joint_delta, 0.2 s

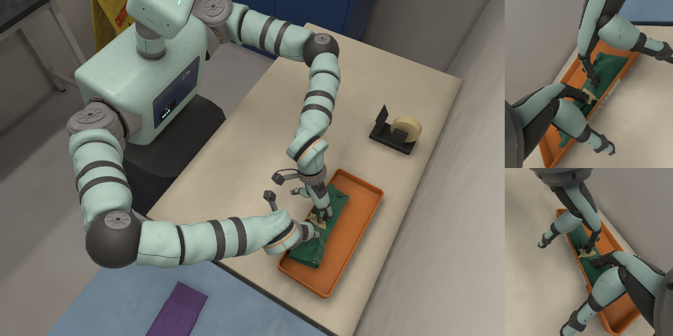R joints 113 63 -106 95 134 -48 27, 554 -126 47, -39 14 -91, 80 55 -26, 81, tips 10 -25 96, 18 94 102, 3 96 104. L joints 104 30 -78 84 101 -91 94, 557 -44 44, -28 4 -96, -94 20 28, 81, tips 13 10 103, 18 -89 104, 3 -90 105. Torso joints 149. Base. Camera 654 -457 883, -28 44 -85, 85 52 -1

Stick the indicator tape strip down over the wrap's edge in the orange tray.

R498498501495502499497500t500500500i500501500m500500500 L498498500494499501495500i500499500m500500500 B500500500
